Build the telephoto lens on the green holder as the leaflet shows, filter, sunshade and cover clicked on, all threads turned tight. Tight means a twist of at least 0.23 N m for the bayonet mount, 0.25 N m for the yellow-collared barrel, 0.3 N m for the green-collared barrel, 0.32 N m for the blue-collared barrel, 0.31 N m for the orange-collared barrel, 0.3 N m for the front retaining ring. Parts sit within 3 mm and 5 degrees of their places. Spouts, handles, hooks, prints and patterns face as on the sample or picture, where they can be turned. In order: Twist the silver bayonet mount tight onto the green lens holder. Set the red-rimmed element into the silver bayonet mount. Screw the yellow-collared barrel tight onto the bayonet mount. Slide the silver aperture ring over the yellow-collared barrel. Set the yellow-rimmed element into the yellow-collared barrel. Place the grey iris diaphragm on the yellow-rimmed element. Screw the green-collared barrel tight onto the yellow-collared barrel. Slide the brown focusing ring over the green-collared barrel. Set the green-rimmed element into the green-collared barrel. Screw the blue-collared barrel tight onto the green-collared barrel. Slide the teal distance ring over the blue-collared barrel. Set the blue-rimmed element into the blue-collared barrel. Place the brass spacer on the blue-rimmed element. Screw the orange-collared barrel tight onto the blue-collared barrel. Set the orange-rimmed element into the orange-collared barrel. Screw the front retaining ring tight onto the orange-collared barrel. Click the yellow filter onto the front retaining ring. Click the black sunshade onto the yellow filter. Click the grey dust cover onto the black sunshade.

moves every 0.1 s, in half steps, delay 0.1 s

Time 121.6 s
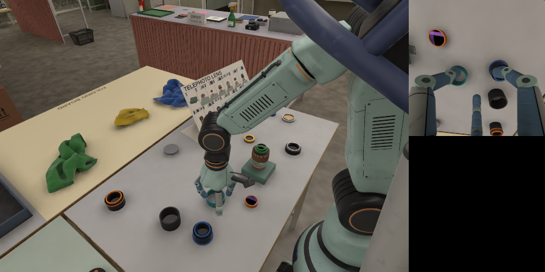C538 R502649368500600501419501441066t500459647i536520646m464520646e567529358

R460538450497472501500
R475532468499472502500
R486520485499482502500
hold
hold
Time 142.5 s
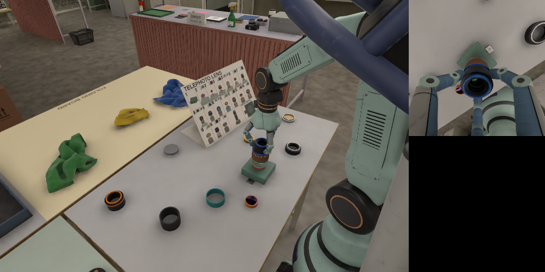C538 R545639422500600501593500465049t500467646i530515646m474518645e577527358

R499500502500526500500i474491489m519484490
R499498502500520500500
R501498503500514500500
R501500503500510500500i473492489m518482491
R501500503500510500500i472492488
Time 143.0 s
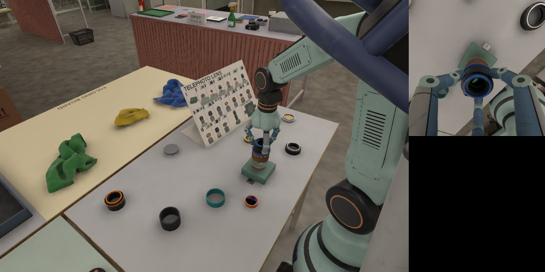C538 R544639422500600500584500446049t500467646i530514646m475519645e577527358

R501498503500510500500i472493489m517481491
R499498502500508500500
R500500500500500500500i471495488m517479490
hold
hold
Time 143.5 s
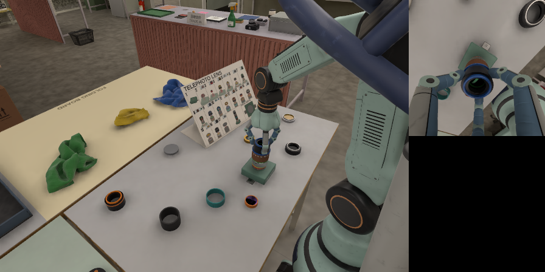C538 R544639422500600500583501444049t500467646i530514646m475519645e577527358

Ri471496489m516478490
hold
Rt500516494i472494489m517480490
Rt500508498i487496497m509491497
Rt500499500i500500501m500500501
Rt500498500i502501500m498501500
R500500500500502500500t500496500i503503500m496502500
Rt500493500i505505500m492502500
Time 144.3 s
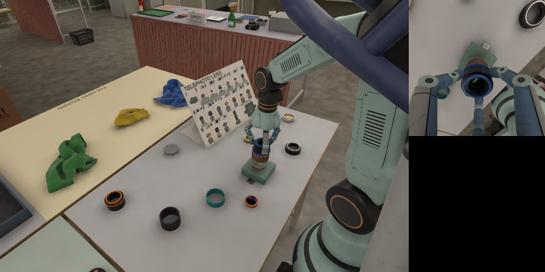C538 R544639422500600500583500444054t500465646i533514646m473521646e577527358

R500500500500500500500t500496500i501504500m494499500
R500484500t500492500i506506500m490502500
R500458500500502500500
R492448493500498500500
R477454481500488500500i502502500
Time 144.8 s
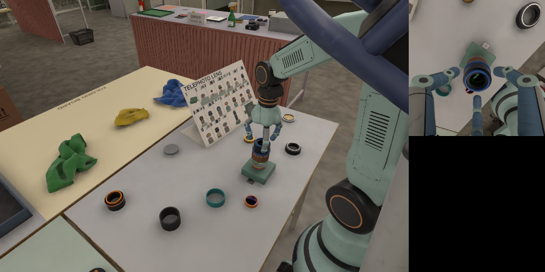C538 R544632421500600501583501444074t500455646i539522646m462523646e579527354

R453472465500482500500
R430490446500478500500
R420508439498478499500
R418522436498478499500t500500501
R422538439499478502500
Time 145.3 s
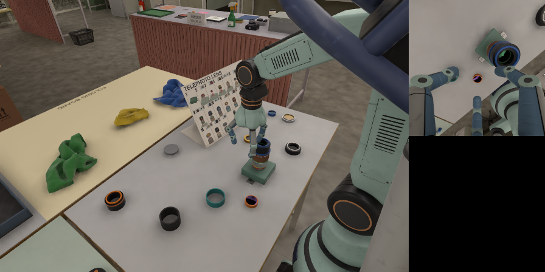C538 R528629409501600501591500459075t500454646i540523646m461523646e581526352

R425552442499476502500
R428564446499476502500
R435572450499478502500
R445578456497478501500
R457580466497478501500
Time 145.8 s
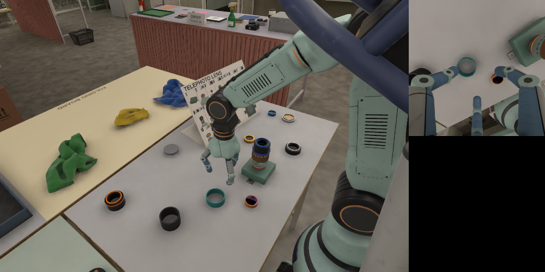C538 R507647393501600501598499483075t500454647i540523646m461523646e567530362

R472572478499478502500
R485558488499478502500
R495536496499484502500
Rm500499501
hold
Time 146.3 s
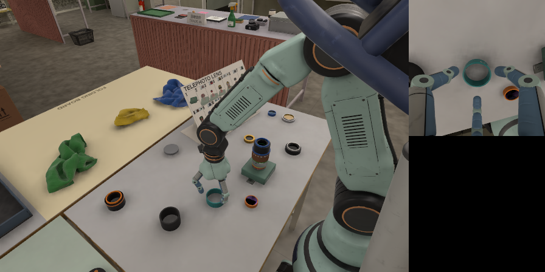C538 R503660390500600500600500498075t500454647i540523646m461523646e557534365

hold
R500504500
R500516500
R500530500
R500534500
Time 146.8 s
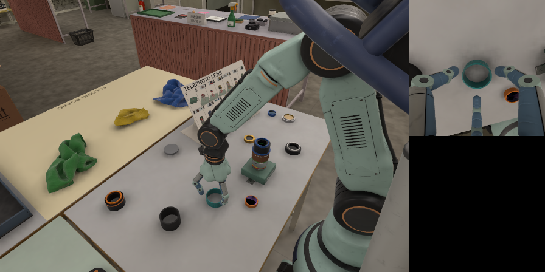C538 R503663390500600500600500498075t500454647i540523646m461523647e556534366

R500528500
R500518500
R500510500
R500506500
Rt500506500i495497500m505497500
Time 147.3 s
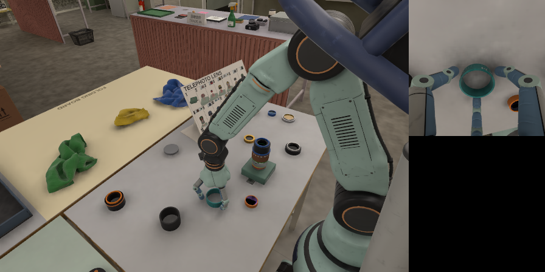C538 R503668390500600500600500498075t500454647i540523646m461523647e551536368

Rt500502500i498499500m502499500
Rt500507499i491495499m509495498
Rt500506500i496498500m505497500
Ri496498500
Rt500502500i497499500m502499500
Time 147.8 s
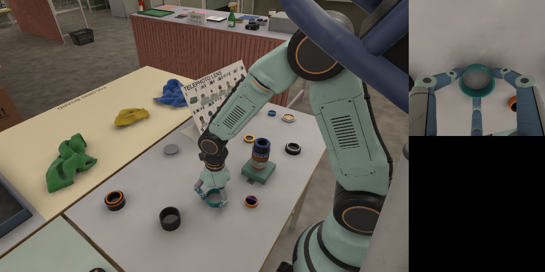C538 R503669390500600500600500498062t500461647i534520646m467519646e551537368

Rt500507498i489493497m510494497
Rt500513496i482489494m518490494
Rt500515495i480488493m520489493
R502496501
R507476504500498500500
R513452511500494500500
R523430519500492500500
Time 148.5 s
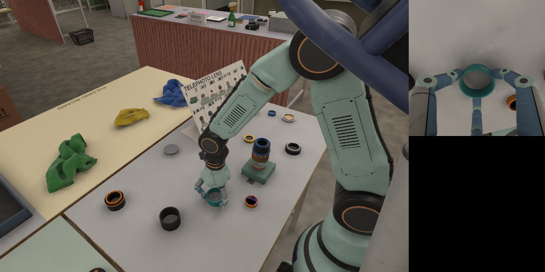C538 R504665390500600500600500499058t500463646i532519646m468518646e556534367

R535416527500490500500
R542414531500490500500
R545416535500490500500
R546420537501490498500
R550422540501490498500
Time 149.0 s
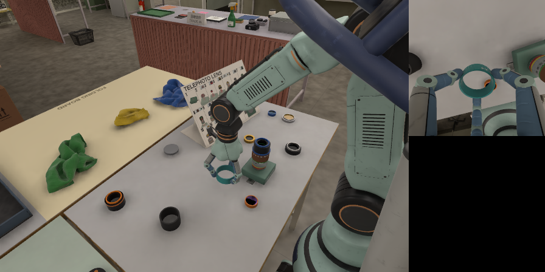C538 R514642398499600501600501509058t500463646i532519646m468518646e575528358

R555428542501490498500
R560438546501490498500
R568454555501490498500
R573472559501490498500
R572490556501490498500
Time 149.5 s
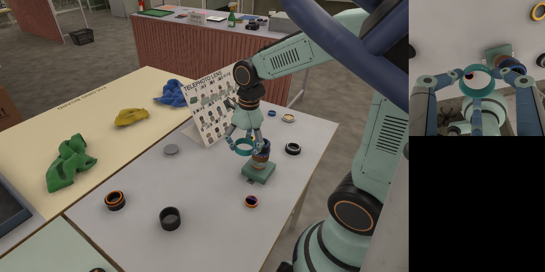C538 R531626412499600501598501518058t500463646i532519646m468518646e583526350

R565508552501488498500
R546522537501490498500
R528526524501490498500
R513516511
R505506504
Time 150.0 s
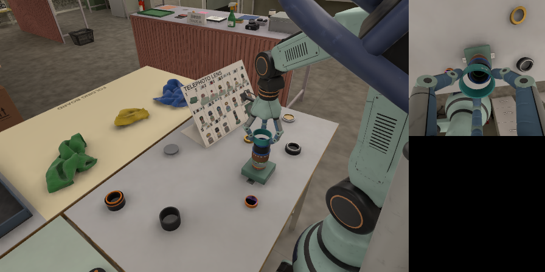C538 R544629422500600500596500528058t500463646i532519646m468518646e580527353

hold
hold
hold
R498506499
R498510499
R500510500
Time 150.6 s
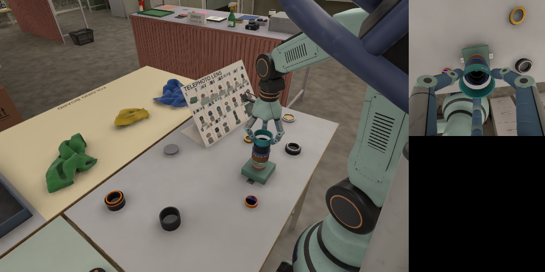C538 R544630422500600501596500528058t500463646i532519646m468518646e580527353

R500510500
R500510500
R500510500
R500510500
R500510500
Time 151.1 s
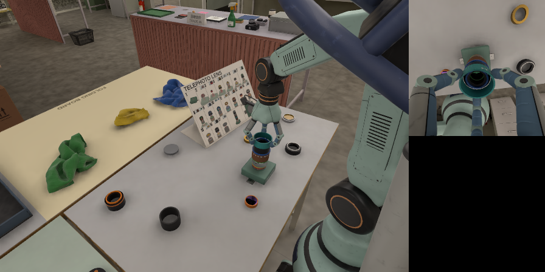C538 R544633422500600501596500528058t500463646i532519646m468518646e579527355

R500512500
R500512500
R500510500
R500510500
R500510500
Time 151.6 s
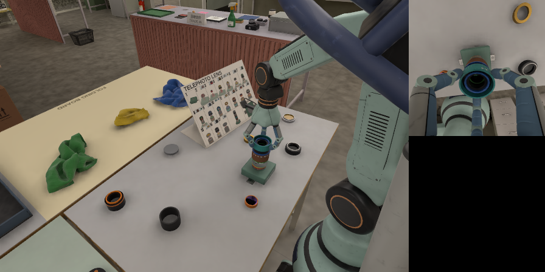C538 R544636422500600501596500528058t500463646i532519646m468518646e578527356

R500510500
R500510500
R500510500
R500510500
R500510500
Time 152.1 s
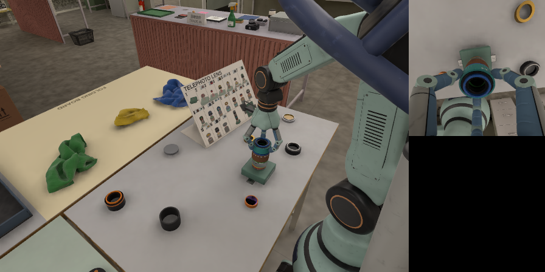C538 R544639422500600501596500528058t500463646i532519646m468518646e577527358

hold
R500500500
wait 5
Rt500510498i486491496m515493496
Rt500504499i495497499m505497499
Rt500499500i501501500m499500500
R500500500500498500500t500497500i503502500m497502500
Rt500495500i504502500m496502500
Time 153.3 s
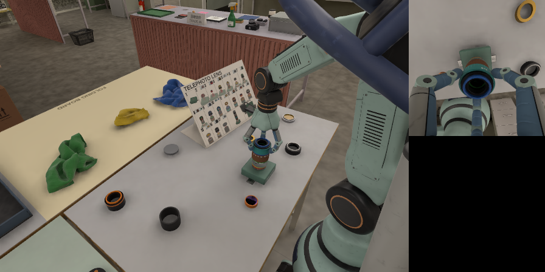C538 R544639422500600501596500528061t500461646i534520646m467519646e577527358

R500498500t500492500i506504500m493504500
R500476500t500495500i505503500
R501454503
R507452515500496500500
R514462534500490500500t500506500i495497500m505497500
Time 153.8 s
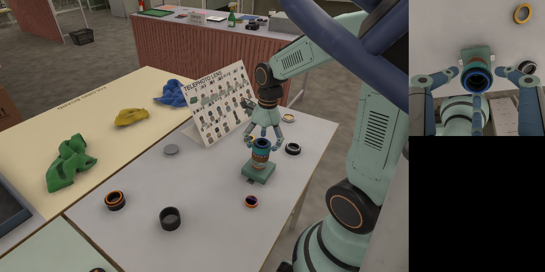C538 R545632423500600501596500529076t500454646i540523646m460523646e579527355

R520480564500486500500t500512500i490494500m510494500
R527496588500482500500m510494500
R531504600500482500500t500502500i497498500m503498500
R533510602500482500500t500507499i491494498m509495498
R531514600500482500500t500502500i498499500m502499500
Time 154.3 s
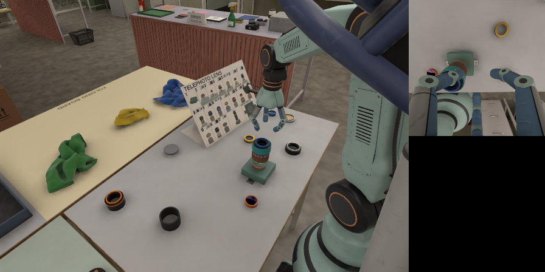C538 R552629444500600500590500543056t500464646i531518646m469518646e574530370

R532516598503482499500t500508499i491495498m509495498
R532520598503482499500t500501500i498499500m502499500
R532526598503482499500t500498501i502501501m498501501
R532530598502482501500
R530534597502482501500
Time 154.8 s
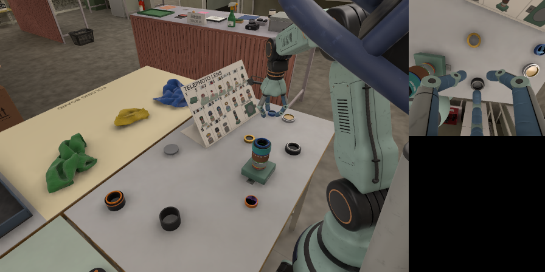C538 R561635471500600500582500558046t500468646i527515646m474515646e573540394

R529538595503482499500
R529542595503480499500
R530544591502482501500
R530546591502482501500
R528548590503482499500
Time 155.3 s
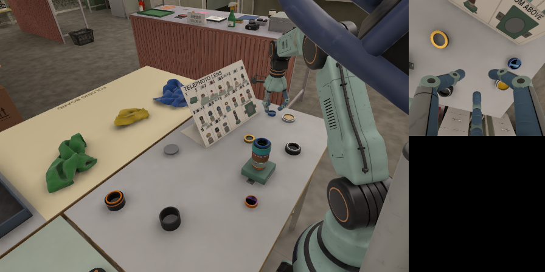C538 R568644494500600500571500570051t500466647i529517646m471517646e574553412

R525550587503482499500
R524552582502482501500
R522550571502482501500
R516542552502482501500
R510534533502482501500
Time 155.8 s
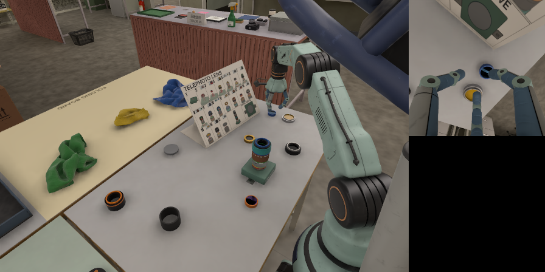C538 R576658517500600500558500581051t500466647i529517646m471517646e579578431

R503520516
hold
R500498500501500498500
R500498500
hold
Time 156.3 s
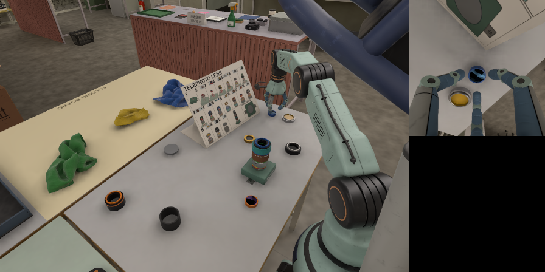C538 R577662521500600501552499586051t500466647i529517646m471517646e580586435

R500502500
R500512500
R500522500
R500526500
R500522500
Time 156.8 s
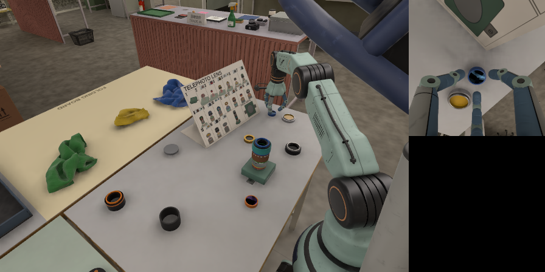C538 R577666521501600501552499586051t500466647i529517646m471517646e580587436

R500514500
R500508500
hold
Rt500506500i495497500m505497500
Rt500502500i499499500m502499500
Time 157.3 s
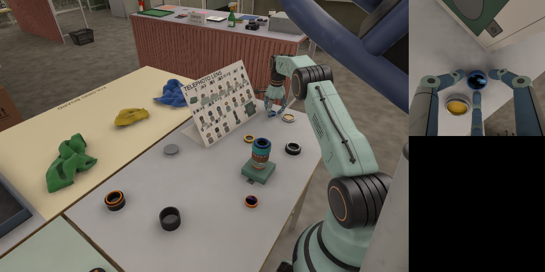C538 R577669521501600501552499586051t500466647i529517646m471517646e580588436

Rt500506498i493496498m507496498
Rt500506500i496498500m504498500
Rt500505500
Rt500500501i498499501m502499501
Rt500502499i496497499m504497499
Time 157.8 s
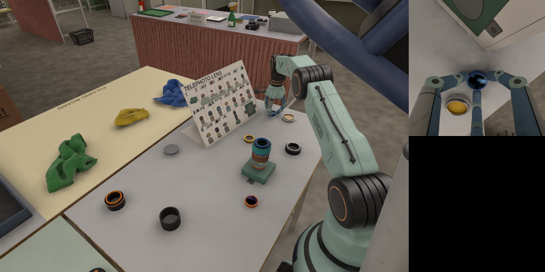C538 R577668521501600501552499586038t500474647i524514646m477514646e580588436

Rt500507497i490494496m510494496
Rt500512495i486492493m514492493
R499498497
R494478487500494500500t500510496
R489456471500488500500
R483444445500484500500
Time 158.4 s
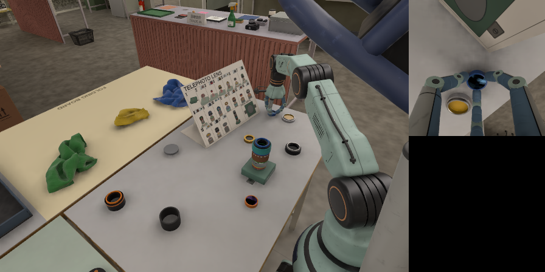C538 R576667520501600501550499587034t500475646i522513646m479512646e579586435

R477440426500482500500
R472440416500480500500
R471444412500480500500
R472446410497480501500
R472448410497480501500
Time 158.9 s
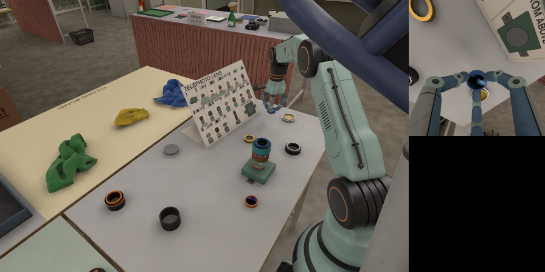C538 R569650498500600502533498595034t500475646i522513646m479512646e574555414

R472450410498480499500
R470454409498480499500
R469458407498480499500
R469460407498480499500
R467464404497480501500
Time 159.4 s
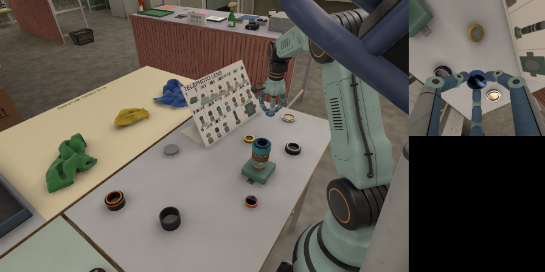C538 R561637473500600502514498599034t500475646i522513646m479512646e572538391

R468468402497480501500
R468472402498480499500
R467476404498480499500
R466480402498480499500
R466484402497480501500
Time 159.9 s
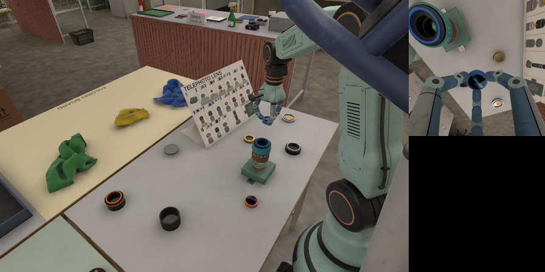C538 R553630449500600502497498600034t500475646i522513646m479512646e574530372

R469488407497480501500
R474494417498480499500
R479504438498480499500
R485510459497482501500
R490508480497488501500
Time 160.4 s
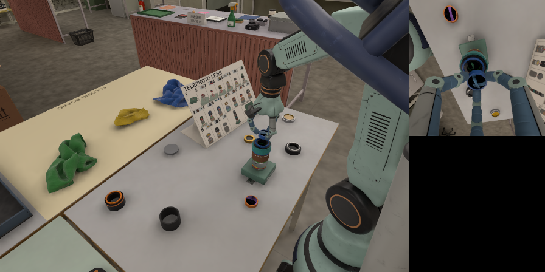C538 R546629424500600502476498597034t500475646i522513646m479512646e580527353

hold
R500500500
hold
hold
R500504500
